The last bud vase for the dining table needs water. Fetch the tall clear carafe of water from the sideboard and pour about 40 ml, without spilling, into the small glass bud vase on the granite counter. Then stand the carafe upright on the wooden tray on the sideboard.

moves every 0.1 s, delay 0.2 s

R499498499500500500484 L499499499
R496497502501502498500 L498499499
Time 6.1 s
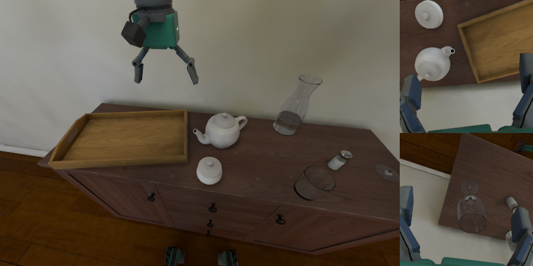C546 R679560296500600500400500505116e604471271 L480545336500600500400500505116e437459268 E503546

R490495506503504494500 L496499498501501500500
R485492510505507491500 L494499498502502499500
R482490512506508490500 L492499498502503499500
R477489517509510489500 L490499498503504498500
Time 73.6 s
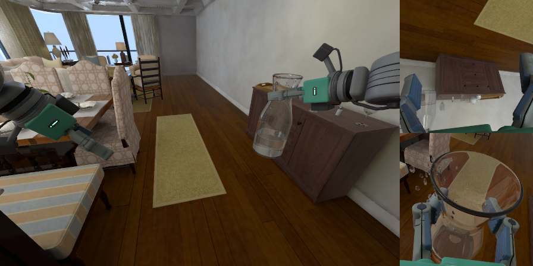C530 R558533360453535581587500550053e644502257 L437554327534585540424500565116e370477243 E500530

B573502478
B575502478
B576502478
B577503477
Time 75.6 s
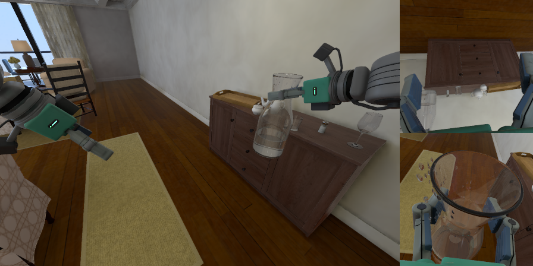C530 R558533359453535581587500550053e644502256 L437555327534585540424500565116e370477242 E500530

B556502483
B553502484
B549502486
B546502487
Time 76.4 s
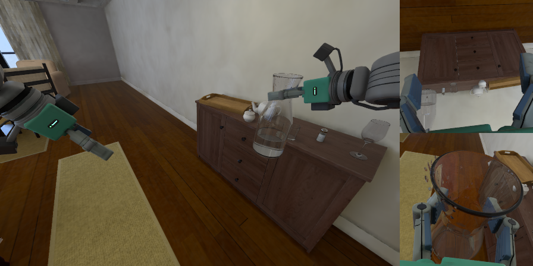C530 R558533359453535581587500550053e644502256 L437555327534585540424500565116e370477242 E500530

B526503491
L484507506499499498500 B521502494
B515502496
B510500497
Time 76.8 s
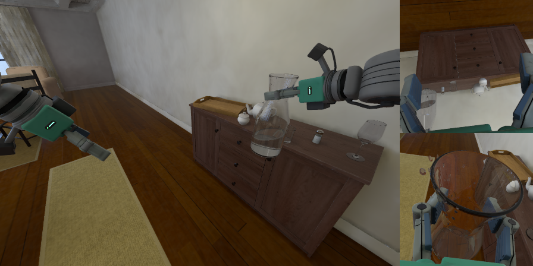C530 R555533361453534581587501550053e636501261 L433554328533585541424498565116e361480245 E500530

L505497498 B505498498
B502497500
B502500499
B504504498
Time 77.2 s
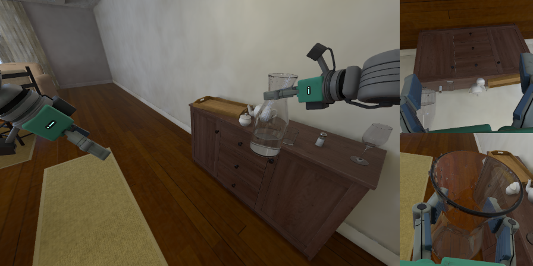C530 R556532361453535582587500550053e641501261 L435555328535585540424500565116e367480245 E500530

B507508496
B511511495
B514513493
B517515491
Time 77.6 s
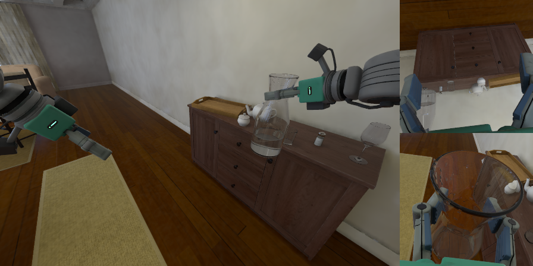C530 R556533361453534581587501550053e638501261 L435554329534585541424499565116e364479245 E500530

B520517490
B523519489
B525521487
B528524486
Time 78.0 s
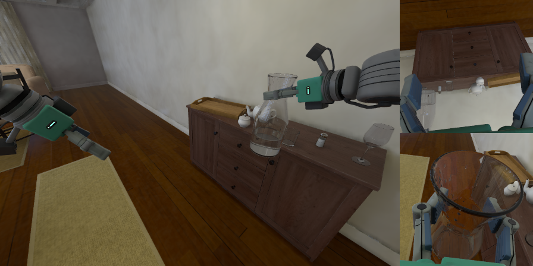C530 R555533361453534582587500550053e639501261 L434555329534585541424500565116e365480245 E500530

B531527484
B534529483
B536531482
B538533481
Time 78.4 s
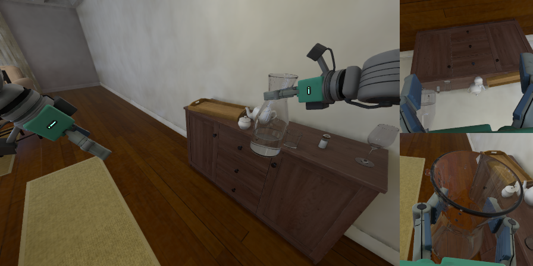C530 R556533361453534581587501550053e638501261 L434554329534585541424500565116e365480245 E500530

B541534480
B543536478
B545538477
B547540476
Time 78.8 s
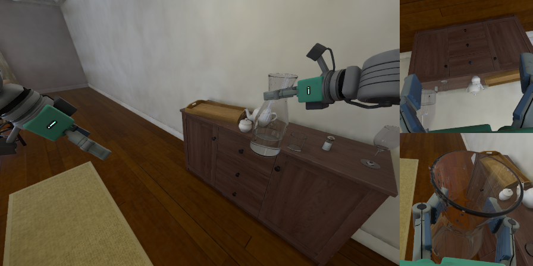C530 R556533361453534582587500550053e639501261 L434555329534585541424500565116e365480245 E500530

B549541476
B552543475
R490496494 B553545474
B554547473
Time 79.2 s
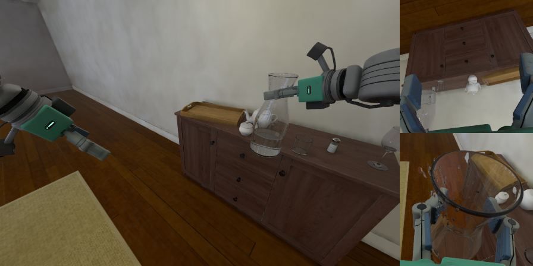C530 R555534360453535581587501549053e636501258 L433555328534585540424500565116e361480242 E500530

B555547472
B556547471
B558547471
B559548471
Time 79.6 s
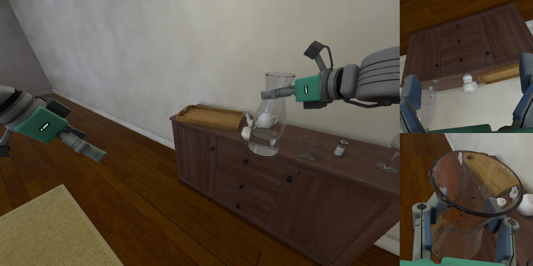C530 R553533359453535581587500550053e636500260 L432555327535585540424500565116e360481241 E500530

B560549470
B560550470
B561551469
B562553468
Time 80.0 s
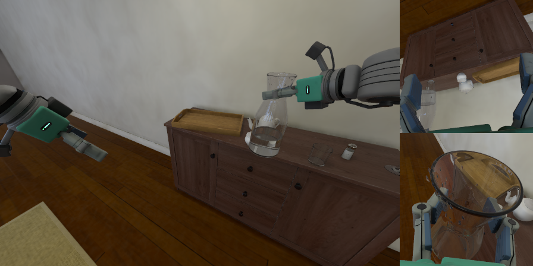C530 R554533360453534581587501550053e636501259 L433555327534585540424500565116e361481241 E500530

B562552470
B561552472
B561550470
B560549469
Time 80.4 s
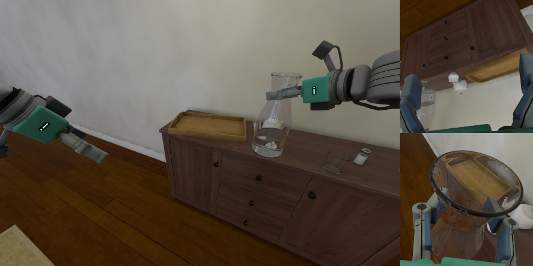C531 R556533356454535581587500550053e645502251 L436556324535585540424501565116e368478234 E500530

B560549469
B560549470
B560550471
B558550471
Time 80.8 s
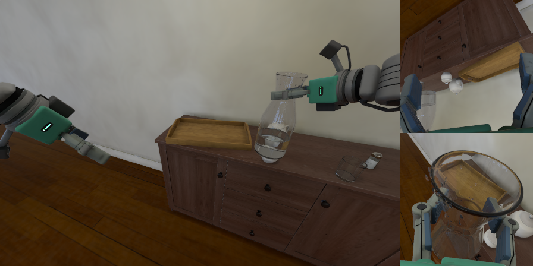C531 R558533355453534581587501550053e645503250 L437555323534585540424500565116e369477235 E500530

B557549471
B556547472
B555545473
B553544473
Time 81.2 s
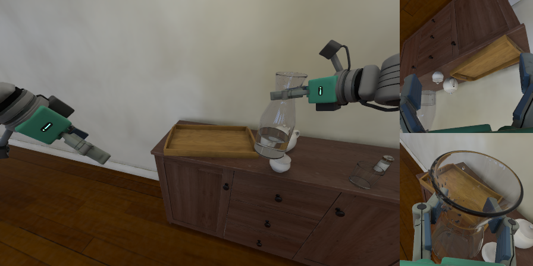C531 R558533355453534581587500550053e646503250 L437555323534585540424501565116e370477235 E500530

B552543474
B550542475
B548541476
B546539477
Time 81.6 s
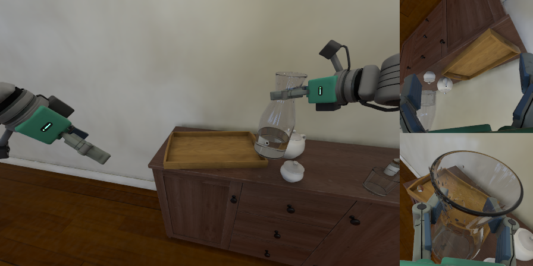C531 R558533355453535581587500550053e646503250 L437555323534585540424501565116e370477235 E500530

B544537478
B542535479
B540534480
B537532481
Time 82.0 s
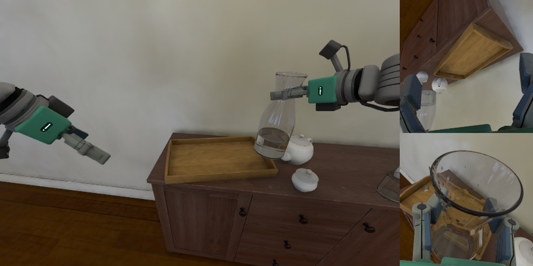C531 R558532355453535581587500550053e646503250 L437555323535585540424501565116e370477235 E500530

B534529483
B532527485
B530526485
B527525485
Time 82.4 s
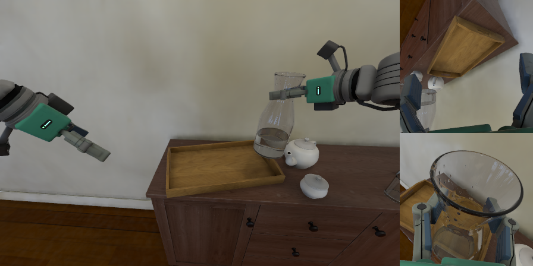C531 R557532357453534582587501550053e642502254 L436553325534585541424499565116e367477238 E500530

B524521487
B521517489
B518514491
B516513492
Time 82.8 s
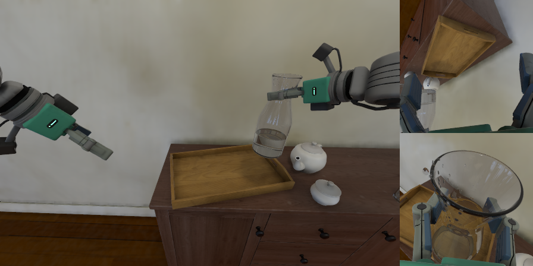C530 R558533359453535581587500550053e645502256 L437555327535585540424500565116e371477242 E500530

B513511494
B509509495
B506506497
hold
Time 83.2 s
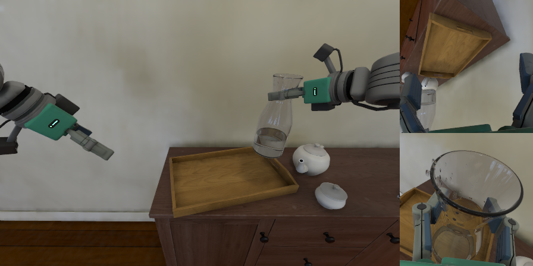C530 R558533360453535581587501550053e644502256 L437555327534585540424500565116e370477242 E500530

hold
hold
hold
hold
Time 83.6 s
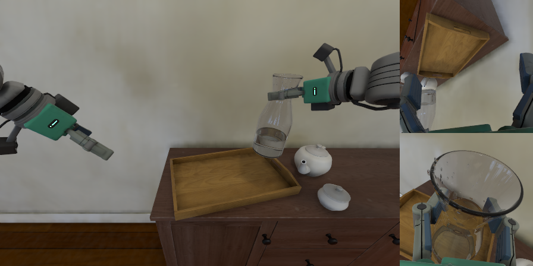C530 R558533359453535581587500550053e644502256 L437555327535585540424500565116e371477242 E500530

hold
hold
R496500500
R492504503500501500500
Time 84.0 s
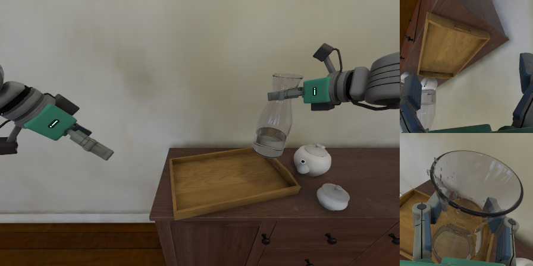C530 R558533360453535581587500550053e644502257 L437555327534585540424500565116e370477242 E500530

R485512508
R477518513500502500500
R470525517500503499500
R466529519500503499500
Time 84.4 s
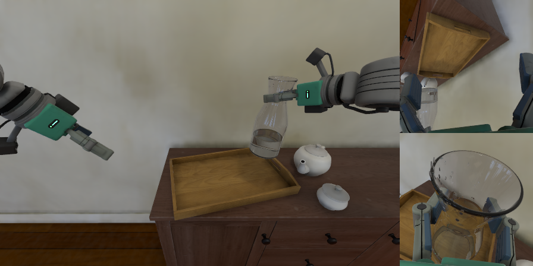C530 R555536362454534582587500549053e642504261 L437554327534585540424500565116e370477242 E500530

R464532520499503499500
R465533520499503500500
R469534517499503500500
R475536514500502499500
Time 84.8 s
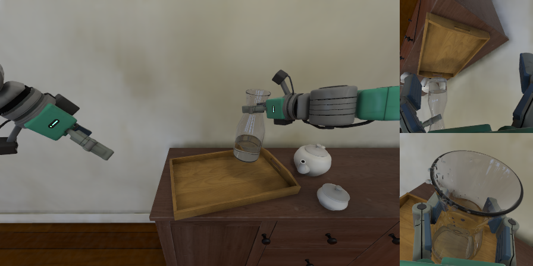C530 R543549371458534584589500545053e634511278 L437555327534585540424500565116e370477242 E500530

R484537508
R492536502
R499532499
R501525497
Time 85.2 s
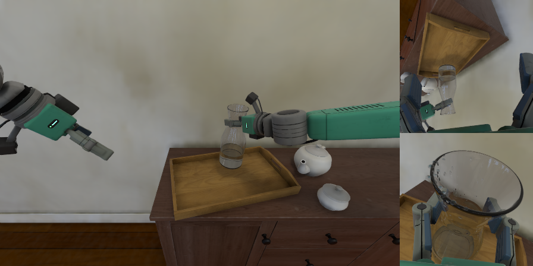C530 R532564378461533586591499542053e625521291 L437555327534585540424500565116e370477242 E500530

R501517497
R501511497
R501504498
hold
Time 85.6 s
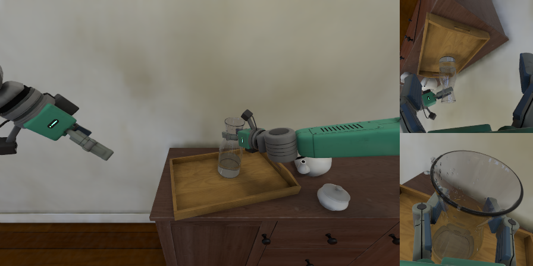C530 R532577378461534585591499542053e624530294 L437555327534585540424500565116e370477242 E500530

hold
hold
hold
hold
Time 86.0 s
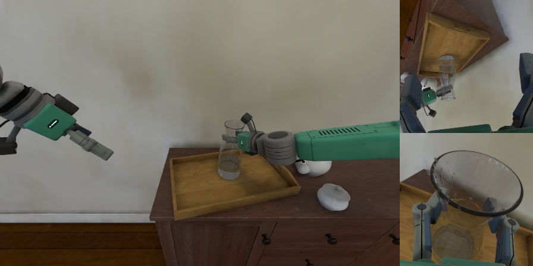C530 R532579378461534585591499542053e624531295 L437555327534585540424500565116e370477242 E500530

R501497499
hold
R501497498
hold
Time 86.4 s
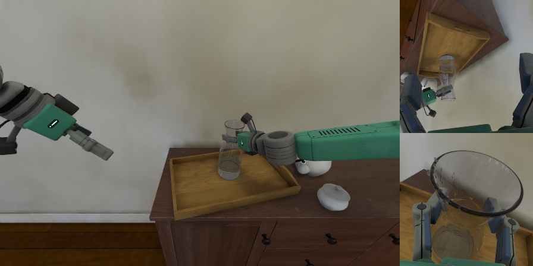C530 R532579378461534585591499542053e624531295 L437555327534585540424500565116e370477242 E500530

hold
hold
R501499498500501500500
R501501498
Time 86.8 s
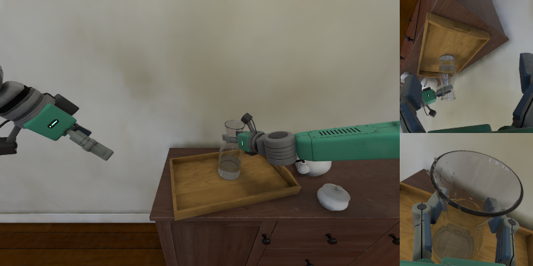C530 R532579378461534585591499542053e624531295 L437555327534585540424500565116e370477242 E500530

R500502498
R500501498
R500501498
R500501498
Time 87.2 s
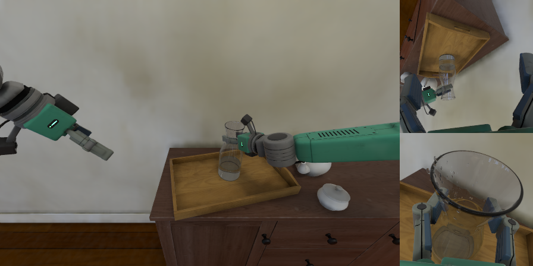C530 R532580378461534586591499541053e624532295 L437555327534585540424500565116e370477242 E500530

R500501498
R501501498
R501503498
R500497499
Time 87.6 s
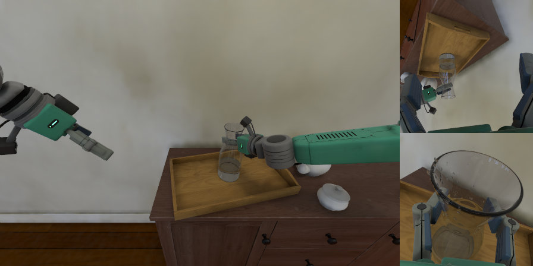C530 R532582378461534586591499541053e624533295 L437555327534585540424500565116e370477242 E500530

R500497498
hold
hold
hold
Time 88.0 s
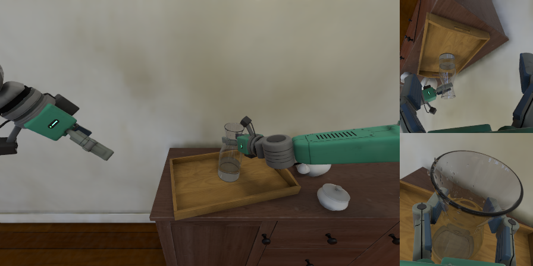C530 R532582378461534586591499541053e624533295 L437555327534585540424500565116e370477242 E500530

hold
R501498498
R501499498
hold
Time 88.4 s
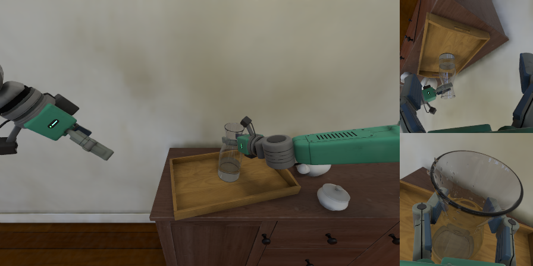C530 R532582378461534586591499541053e624533295 L437555327534585540424500565116e370477242 E500530

hold
R501497498500500500500
hold
hold
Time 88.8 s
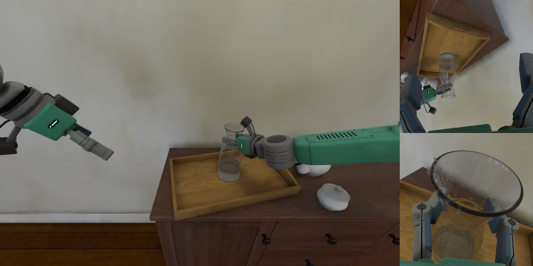C530 R532582378461534586591500541053e624533295 L437555327534585540424500565116e370477242 E500530

hold
R500498499500500500540
R500498499500500500540
R500498499500500500540
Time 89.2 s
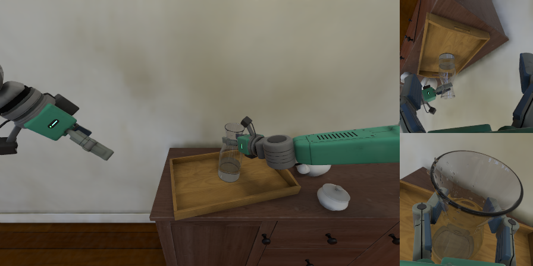C530 R532582378461534586591500541053e624533295 L437555327534585540424500565116e370477242 E500530

R500498499500500500540
R500498499500500500540
R501499499500500500527
R501499499
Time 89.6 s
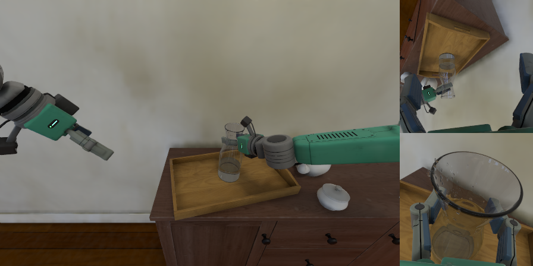C530 R532582378461534586591500541069e624533295 L437555327534585540424500565116e370477242 E500530

hold
R501499497
R502498493
R506495487
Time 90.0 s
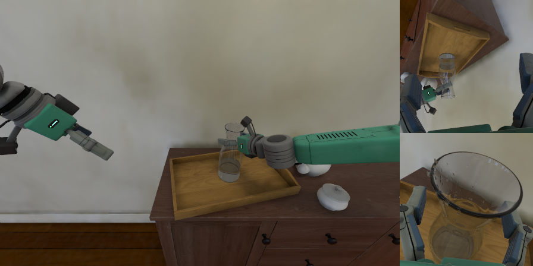C530 R532582378461534586591500541096e624533295 L437555327534585540424500565116e370477242 E500530

R510489479
R514484471
R516481465
R517480463
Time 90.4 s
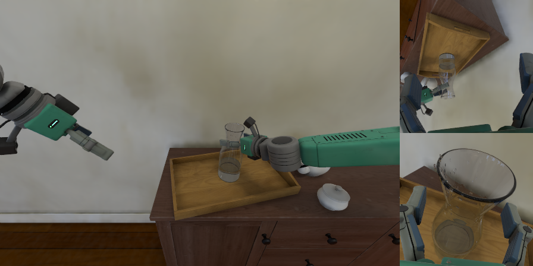C530 R534580373461534586591500541096e627532293 L437555327535585540424500565116e370477242 E500530

R516482465
R513485471
R509490480
R505493488
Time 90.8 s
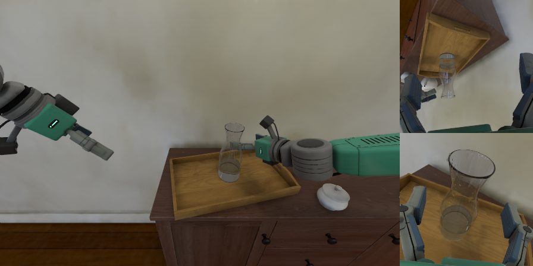C530 R541573359461534586591500541096e637528283 L437555327535585540424500565116e370477242 E500530

hold
hold
hold
hold
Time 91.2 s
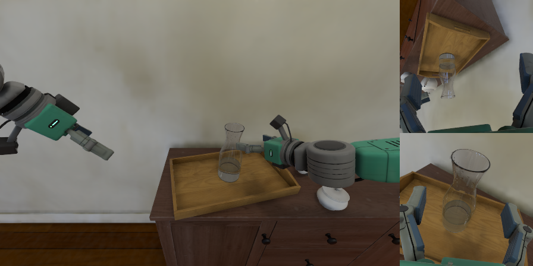C530 R543570353461534586591500541096e640527279 L437555327534585540424500565116e370477243 E500530

hold
R500499499
hold
hold
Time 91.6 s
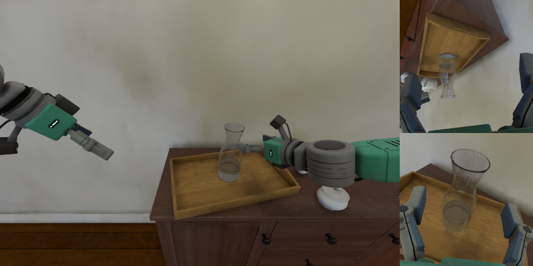C530 R543570353461534586591500541096e640527279 L437555327534585540424500565116e370477243 E500530

hold
hold
hold
hold
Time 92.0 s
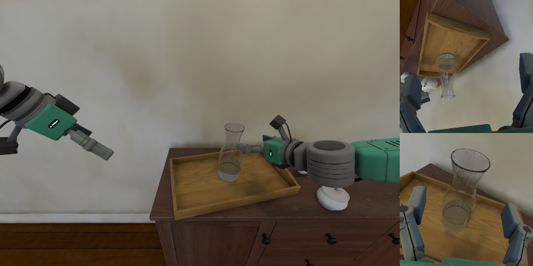C530 R543570354461534586591500541096e640527279 L437555327534585540424500565116e370477243 E500530

hold
hold
hold
hold
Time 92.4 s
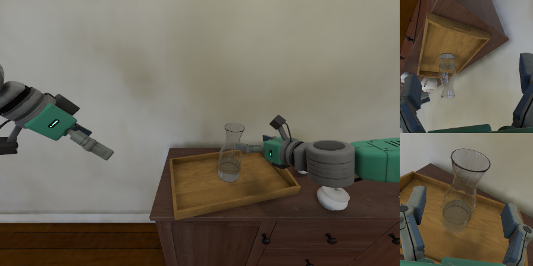C530 R543570354461534586591500541096e640527279 L437555327534585540424500565116e370477243 E500530

hold
hold
hold
hold
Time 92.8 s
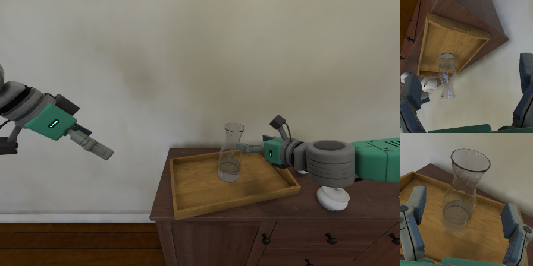C530 R543570354461534586591500541096e640527279 L437555327534585540424500565116e370477243 E500530

hold
hold
hold
hold
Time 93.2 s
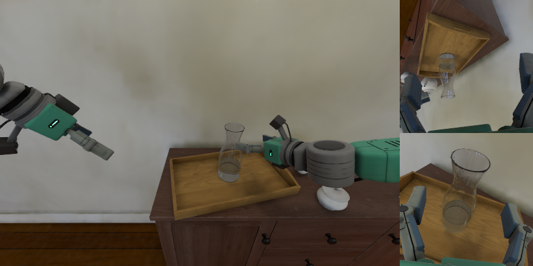C530 R543570354461534586591500541096e640527279 L437555327534585540424500565116e370477243 E500530

done
